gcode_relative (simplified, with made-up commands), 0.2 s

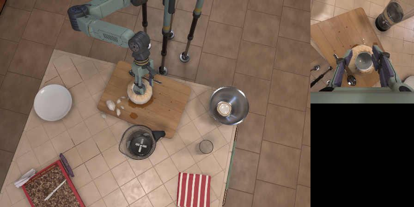R 449 492 174, 17 45 -87, 96 11 25, 54. Camera 601 824 1335, -12 -20 -97, -86 51 0

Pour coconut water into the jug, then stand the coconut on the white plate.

G91 G1 X30.0 Y-26.6 Z0.4 A0.7 B-1.0 C-0.4 S50.6
